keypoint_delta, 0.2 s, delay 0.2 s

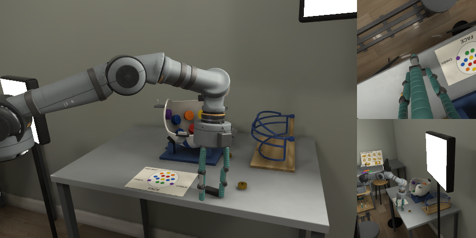R 57 418 668, -11 98 -14, -99 -9 10, 57. Base. Camera 437, -2 29 96, 100 7 0

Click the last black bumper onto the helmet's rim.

R500488500496499502508501503 B500500500
